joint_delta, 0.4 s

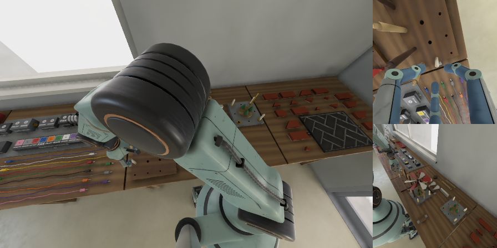R joints -61 36 100 -6 43 -63, 249 451 159, 0 -1 -100, -62 78 -1, 43, tips 0 -30 146, 26 15 147, -26 15 147. Torso joints 318. Base. Camera 35 201 754, 51 -7 -86, -15 -99 0

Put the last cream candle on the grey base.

R493551485499455495501t500500500i500500500m500500500
